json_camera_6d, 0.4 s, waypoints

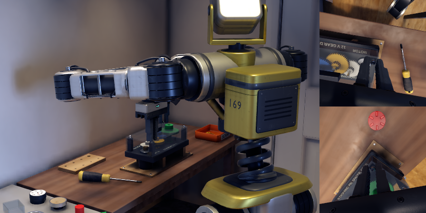R 13 48 1808, 0 97 24, 96 -7 29, 13. L -25 99 1596, 0 97 24, -60 19 -78, 13. Base. Camera 600, 0 -97 -24
{"right": {"position": [0.013, 0.048, 1.808], "rotation": [-0.295, -0.225, 0.928, 0.955, -0.074, 0.286], "gripper": 0.013}, "left": {"position": [-0.025, 0.099, 1.596], "rotation": [0.804, 0.140, -0.579, -0.595, 0.192, -0.780], "gripper": 0.013}, "base": [0.000, 0.000, 0.000]}

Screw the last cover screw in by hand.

{"right": {"position": [0.013, 0.048, 1.808], "rotation": [-0.886, -0.110, 0.450, 0.463, -0.211, 0.861], "gripper": 0.000}, "left": {"position": [-0.026, 0.099, 1.596], "rotation": [0.988, -0.036, 0.148, 0.152, 0.236, -0.960], "gripper": 0.000}, "base": [0.000, 0.000, 0.000]}
